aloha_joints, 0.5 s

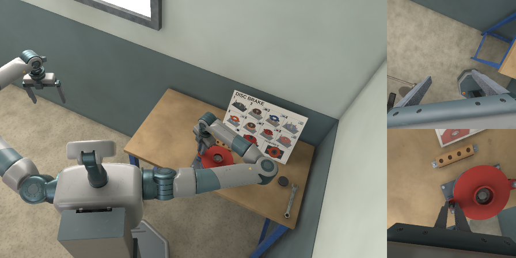R joints 53 87 -50 134 -88 93 104, 380 -444 97, 0 1 -100, -85 -53 -1, 18. L joints 118 50 -103 97 -71 97 -133, 595 324 269, 0 0 -100, 0 -100 0, 128. Torso joints 670. Base. Camera -464 -218 1442, 59 -12 -80, -8 -99 8
[2.060, 0.866, -1.793, 1.696, -1.241, 1.685, -2.327, 1.00, 0.931, 1.524, -0.869, 2.337, -1.544, 1.622, 1.816, 0.14, 0.670, 0.000, 0.000, 0.000]

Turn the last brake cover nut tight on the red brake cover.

[2.060, 0.866, -1.793, 1.697, -1.241, 1.685, -2.326, 1.00, 0.924, 1.528, -0.863, 2.338, -1.545, 1.620, 2.121, 0.06, 0.670, 0.000, 0.000, 0.000]
